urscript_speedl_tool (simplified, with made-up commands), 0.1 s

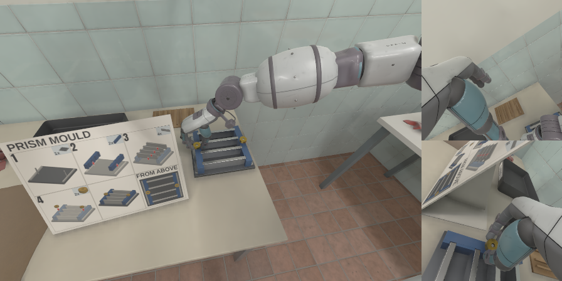R -56 502 417, 1 100 -1, -100 1 4, 19, tips 21 35 153, 30 75 154, 5 74 155. L -36 -13 464, 0 100 0, 20 0 -98, 119, tips 22 14 152, 30 -130 154, 6 -130 154. Base. Head -11 49. Camera 576, 0 75 66, 100 0 0

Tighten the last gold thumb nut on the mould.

right: speedl(in_tool([0.001, -0.008, 0.002, 0.02, 0.06, 1.00]), a=5)
right: rq_move(245)
right: set_thumb([0.000, 0.000, 0.000])
right: set_index([0.000, 0.000, 0.000])
right: set_middle([0.000, 0.000, 0.000])
left: speedl(in_tool([0.000, 0.000, 0.000, 0.00, 0.00, 0.00]), a=5)
left: rq_move(0)
left: set_thumb([0.000, 0.000, 0.000])
left: set_index([0.000, 0.000, 0.000])
left: set_middle([0.000, 0.000, 0.000])
set_base([0.000, 0.000, 0.00])
set_head([0.00, 0.00])
